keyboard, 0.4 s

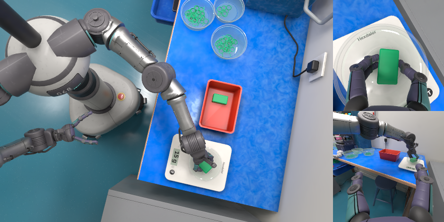R -231 898 72, 97 7 23, 23 -11 -97, 83, tips 0 -50 96, 8 49 97, -8 49 97. L 140 1009 -52, 31 84 -45, -73 -10 -67, 28, tips 0 19 96, 8 -19 96, -8 -20 97. Camera 1056, 1 99 14, 100 -1 0

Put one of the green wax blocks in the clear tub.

L> f3 x15
